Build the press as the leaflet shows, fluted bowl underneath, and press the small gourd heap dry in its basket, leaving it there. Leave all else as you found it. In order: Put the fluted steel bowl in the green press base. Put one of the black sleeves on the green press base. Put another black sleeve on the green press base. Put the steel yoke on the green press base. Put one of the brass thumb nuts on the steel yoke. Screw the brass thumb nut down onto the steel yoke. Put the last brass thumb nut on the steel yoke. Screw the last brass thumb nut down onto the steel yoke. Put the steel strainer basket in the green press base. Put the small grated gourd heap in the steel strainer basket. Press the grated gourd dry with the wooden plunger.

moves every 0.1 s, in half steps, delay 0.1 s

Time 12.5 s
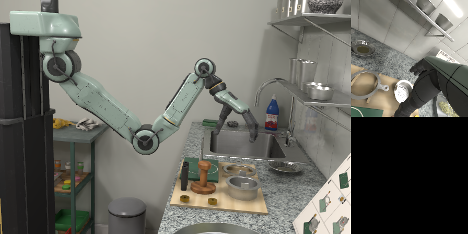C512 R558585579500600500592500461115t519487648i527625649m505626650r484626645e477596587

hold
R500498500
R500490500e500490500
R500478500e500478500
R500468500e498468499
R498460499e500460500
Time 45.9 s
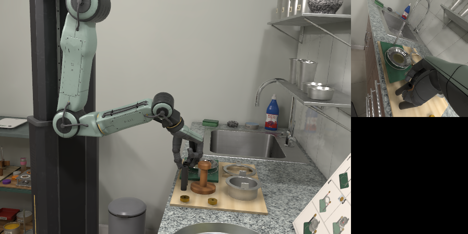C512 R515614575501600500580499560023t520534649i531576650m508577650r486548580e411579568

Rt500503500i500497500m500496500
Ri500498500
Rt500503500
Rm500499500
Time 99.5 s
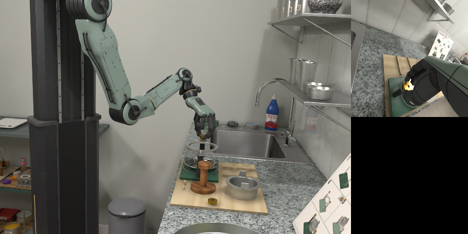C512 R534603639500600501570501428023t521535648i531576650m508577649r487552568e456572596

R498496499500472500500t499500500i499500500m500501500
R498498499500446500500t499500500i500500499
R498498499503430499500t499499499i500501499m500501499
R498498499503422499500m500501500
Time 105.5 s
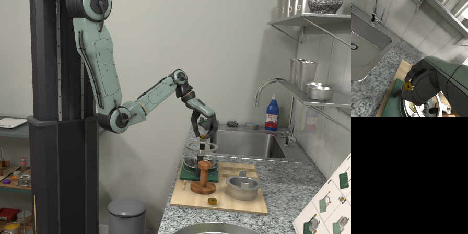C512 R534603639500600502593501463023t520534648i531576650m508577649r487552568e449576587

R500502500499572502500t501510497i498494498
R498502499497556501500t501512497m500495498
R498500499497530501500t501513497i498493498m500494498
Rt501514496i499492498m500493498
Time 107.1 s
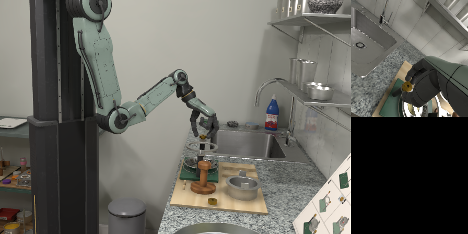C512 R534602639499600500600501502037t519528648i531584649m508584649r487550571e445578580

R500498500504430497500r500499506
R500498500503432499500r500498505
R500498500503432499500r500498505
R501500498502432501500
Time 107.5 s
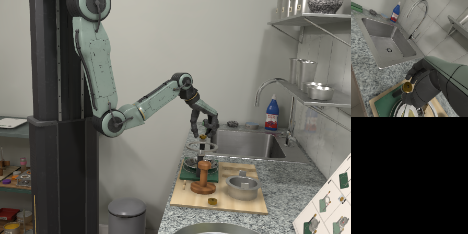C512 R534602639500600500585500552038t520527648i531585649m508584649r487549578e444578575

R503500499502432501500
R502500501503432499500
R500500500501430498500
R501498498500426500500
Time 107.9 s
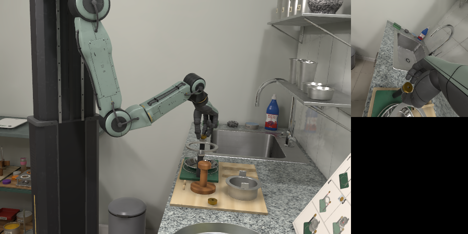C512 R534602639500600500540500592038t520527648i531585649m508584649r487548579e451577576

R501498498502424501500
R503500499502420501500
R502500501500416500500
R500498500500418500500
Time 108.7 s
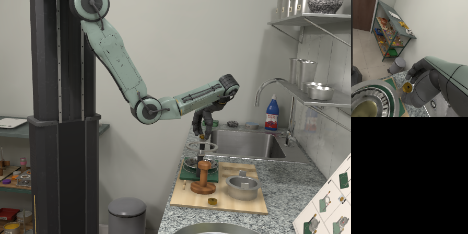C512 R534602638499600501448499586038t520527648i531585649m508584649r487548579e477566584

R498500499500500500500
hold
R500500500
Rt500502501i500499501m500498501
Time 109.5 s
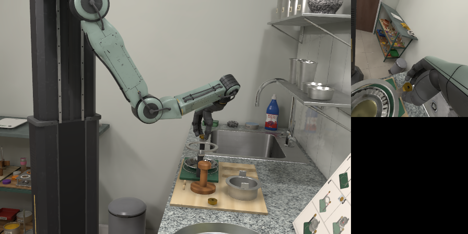C512 R534602638499600501448499586028t520531649i531578650m508579650r487548579e477566584

Rt501510498i499497499m500496499r500500499
Rt501518495i499493498m499493497r500500496
Rt502521494i499491497m499491496
Rt501519494r500500496
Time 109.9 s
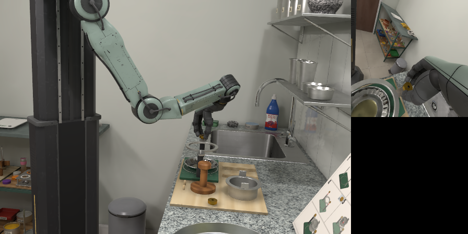C512 R534602638499600501448499586023t520534648i531576649m508578650r487548576e477566584

R499500502t501520494i499492498m500490496r500500497
Rr500500497
R499500502r500501497
R499502502500510500500t501519495i499493498m500491497r500501497
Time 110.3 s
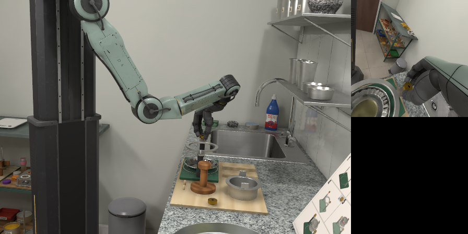C512 R534603638499600501448499586023t520535648i531575649m508577649r487549573e477566584

R499502502500534500500t500518495i499494498r500501497
R499502502500558500500t500517495m500492497r500501497
R499502502500576500500t500516496i499495499
R499502502500586500500t501515496m499493498r500501498
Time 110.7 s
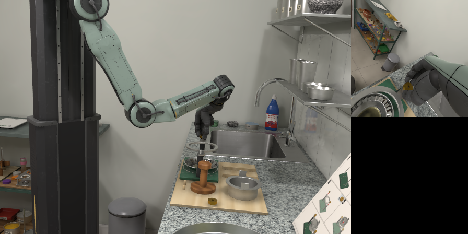C512 R534603638499600501485499599023t519534648i531575649m508578649r487550569e467572580

R499502502500586500500r500502498
R500502500500582500500t501514497
R500502500500578500500t501513497i499496499
R500502500500574500500t501512497
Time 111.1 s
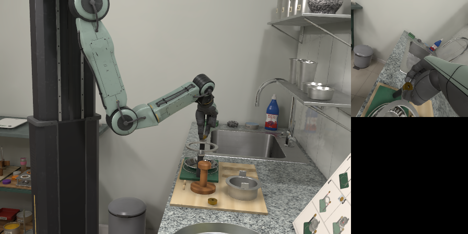C512 R534603639499600501546499589023t519535648i531576650m508578650r487552567e452577576

R500502500500570500500m500493498
R500502500498568499500t501511497
R500502500498568499500m500494498
R501502498500568500500i499496499
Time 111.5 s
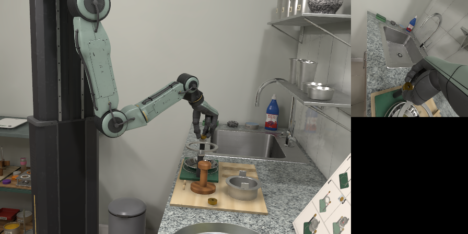C512 R534603639499600501584500554023t519534648i530576650m508578650r487552567e444579575

R501502498499568502500
R501502498497570501500
R501502498497570501500
R501502498499570502500
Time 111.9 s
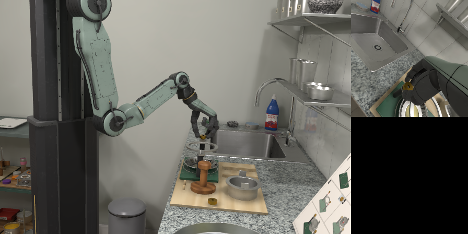C512 R534603639499600501600501503024t520535648i530577650m508578650r487552567e445578580

R501502498499574502500
R499502497497580501500
R499502497497578501500t499512497i499494498m500493498
R499502497499570502500
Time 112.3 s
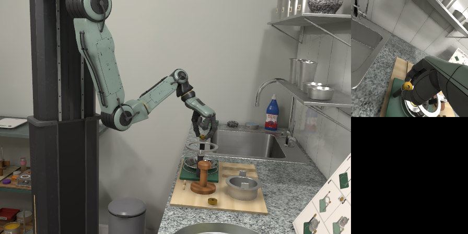C512 R534603639500600501585500448024t521534648i530577650m508578650r487552567e451574591

R499500497499552502500
R499500497499526502500t499513497
hold
hold
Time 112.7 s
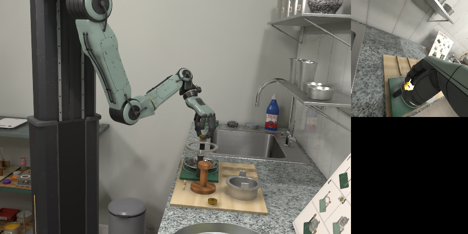C512 R534603639500600501569500428024t520534649i530576649m508578650r487552567e456572596

R496498498t499511497i499496499m500495498
R496496498502494501500t500504499i500498499m500498499
R499496497502472501500t500499500i500499500m499500500
R499496497500446500500i500501500m500501500
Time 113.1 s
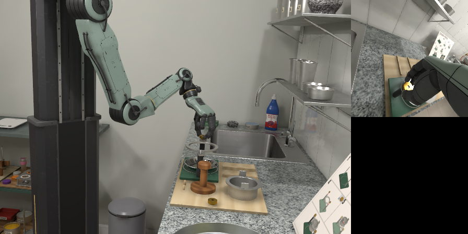C512 R534603639499600501575501434025t521533649i531577649m508578650r487552567e454573594

R496496498501428498500t499499500
R498498499503420499500i500501500m500502500
R499498502503418499500t499497500i500502500m500503500
R501498503503422499500t500495500i500505500m500505500r500499503
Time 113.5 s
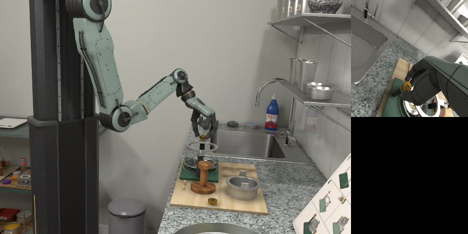C512 R534602638499600500599501484029t520532649i531580650m508580650r487552567e447577583

R501498503503426499500t499496500i500506500r500498506
R500498500504428497500i500504500m500503500r500499506
R500498500504428497500i500501500r500499507
R500496500504430497500r500499506
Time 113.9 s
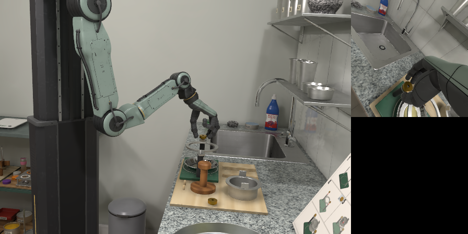C512 R534603639499600500592501538038t520528649i531585650m508585650r487550574e444578576

R500496500504430497500r500498505
R502498501501430498500r500499503
R502496501501432498500
R502496501503432499500r500500501
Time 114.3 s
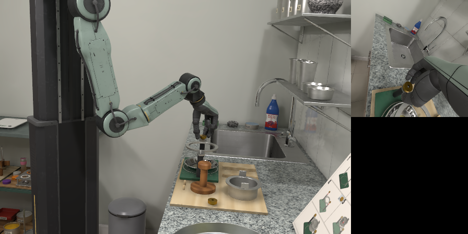C512 R534602639499600500561501579038t520528649i531585650m508585650r487549579e449578575

R500498500503426499500
R503498499503422499500
R503498499502420501500
R503498499502416501500
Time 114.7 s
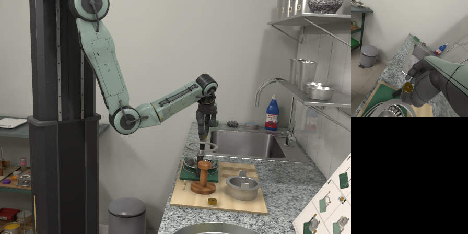C512 R534602638500600501507499600038t520528649i531585650m508585650r487549579e461574578

R502498501500416500500
R502498501500424500500
R500496500502438501500
R500496500502466501500
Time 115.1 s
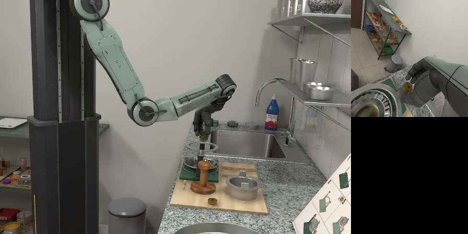C512 R534602638500600501452499588038t519528649i531585650m508585650r487549579e476567583

hold
hold
Rt500503500i500498500m500498500
R500502500t500505500i500495500m500495500
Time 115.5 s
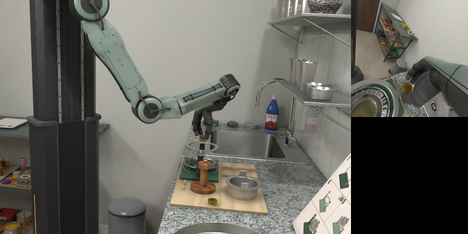C512 R534602638499600501448498585037t520528649i531584650m508584650r487549579e477566584

Rt500505500
R500502500t500505500i500495500m500495500
Rt500501500i500499500m500499500
Rt500508498i499497499m500497499r500500499
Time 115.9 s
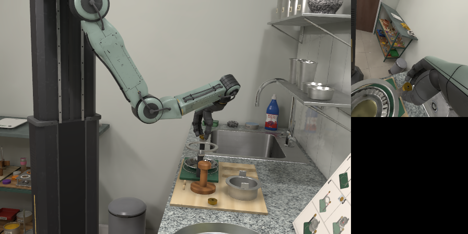C512 R534602638499600501448499586027t520532649i531579650m508579650r487549579e477566584

Rt501516495i499494498m500494497r500500496
Rt502522493i499491497m500491496
Rt502521493m500491496r500500496
Rt502523493i499490497m499489496r500500497
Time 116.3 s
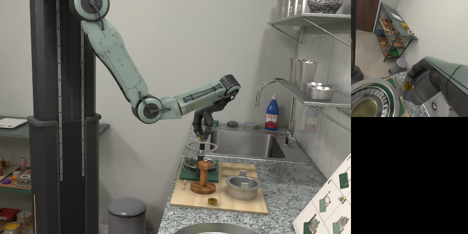C512 R534602638499600501448499586023t520536648i531576649m508578649r487549575e477566584

R496500503t502523493r500500497
R497502501r500501497
R499502502500506500500i499492498r500501497
R499502502500530500500t502522493m500491497r500501497
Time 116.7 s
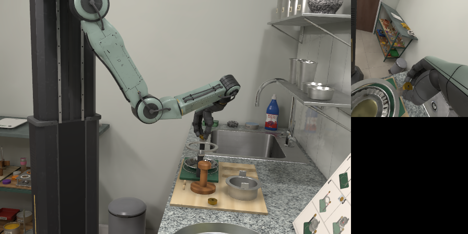C512 R534603638499600501450499587022t520535648i531576649m507577649r487549572e476566584

R499502502500554500500t502521494i499493498r500501497
R498502504500572500500t502520494m500492497r500501497
R498502504499584502500t502518494
R499502502500586500500t501518495i499494499m500493498r500501499
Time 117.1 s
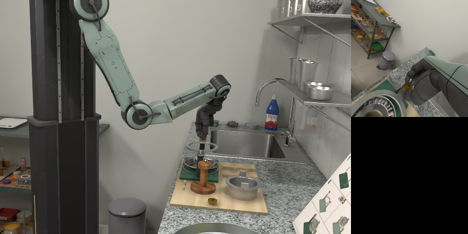C512 R534603638499600501499499600022t520535648i531576649m507577649r487551568e464573579

R499502502500582500500t501517495
R499502502500578500500
R499502502500574500500
R499502502498572499500t502515496
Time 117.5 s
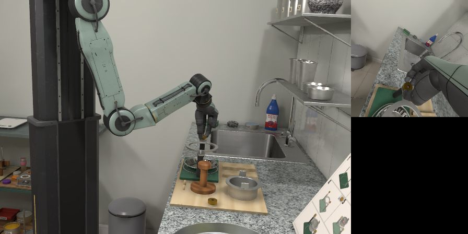C512 R534603639499600501555500584022t519536648i531576649m508578649r487551568e450577575

R499502502498570499500t502514496i499495498m500493497
R500502500500568500500
R500502500500568500500t502513497m500494498
R500502500498570499500t502516496i498494499m500493498
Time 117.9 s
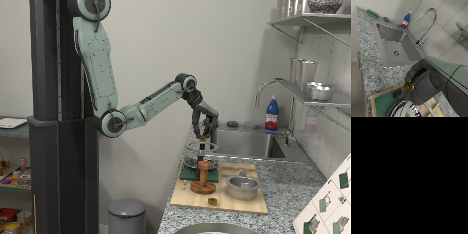C512 R534603639499600502590500545023t519535648i531576649m508578649r487551568e444579576

R500502500498570499500t502517495i498493498m500492497
R500502500499570502500t502518495i498491498m500491497
R503502499499570502500t502517495
R501502498497572501500
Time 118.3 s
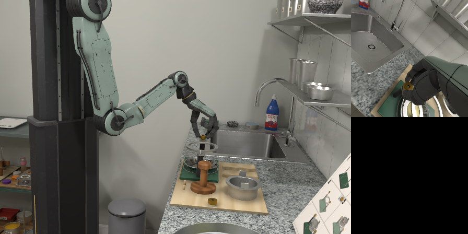C512 R534603639500600502600501492022t520535648i530576649m508578649r487551568e446578581

R501502498497578501500
R501502498499578502500t501515496i499493498m500493498
R501502498499572502500t500515496
R501502498499558502500
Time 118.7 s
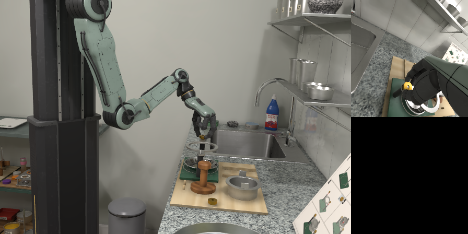C512 R534603639500600501579501439023t521535648i530576649m508578649r487551568e453573593

R499500497499532502500t500514496m500494498
Ri499494498
hold
hold
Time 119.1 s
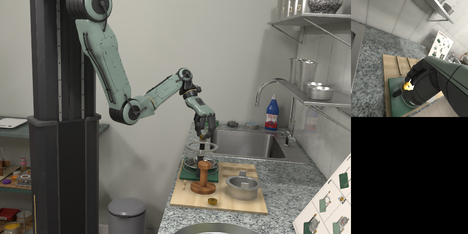C512 R534603639500600501569501428023t520535648i530576649m508577649r487551568e455572596

R498498499t500509498i499496499m500496499
R498496499499494502500t500502500i500499500m500499500
R498496499500472500500t500499500i500501500m500501500
R498498499502446501500
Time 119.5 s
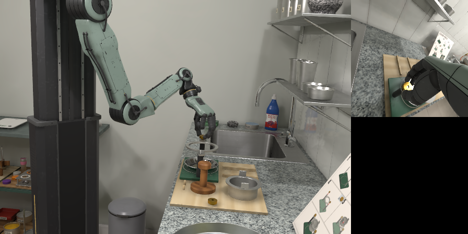C512 R534602639500600500575501434025t521534649i531577650m508578650r487551568e454573594

R498498499503428499500t499499500i500501500
R498498499501420498500m500501500
R500500500501420498500t499496500i500503500m500504500
R502500501503424499500t500495500i500505500m500506500r500498504
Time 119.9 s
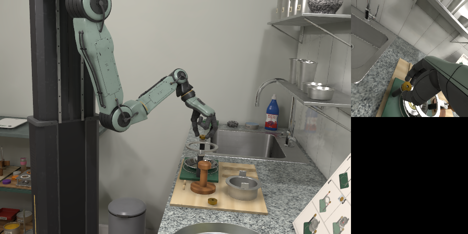C512 R534602639499600500600501492031t520531649i531580650m508581650r487551568e447577583

R499498502503428499500t500496500i500506500m500504500r500497507
R497498501503430499500t500498500i500503500r500497508
R498498499503430499500r500499507
R501498498504430497500r500500505
